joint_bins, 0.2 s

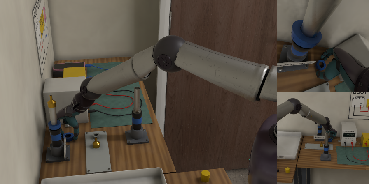R joints 3 83 -6 41 22 22 -21, 805 -41 18, -3 -1 -100, 100 3 -3, 49, tips 15 15 124, 24 78 125, 6 79 125, -10 40 66, -21 39 59. Torso joints 763. Camera 114 806 779, 38 -79 -48, -90 -44 1

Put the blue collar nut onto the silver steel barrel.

128 128 128 128 128 128 128 128 128 128 128 128 128 128 128 128 128 128 128 128 128 128 128 128
